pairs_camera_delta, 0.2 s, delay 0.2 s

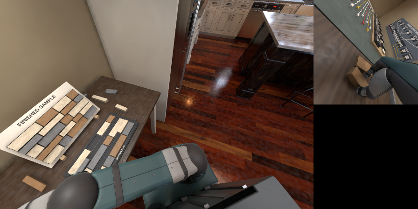R -559 558 489, -24 37 90, -71 56 -42, 14, tips 15 27 125, 15 67 126, 7 44 74. Base. Camera 1573, 0 -60 -80

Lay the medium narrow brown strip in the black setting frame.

position x=+0 y=-2 z=-3 grip=-14 thumb thumb_x=+2 thumb_y=+20 thumb_z=-6 index index_x=+3 index_y=-19 index_z=-6 middle middle_x=+0 middle_y=+0 middle_z=-5
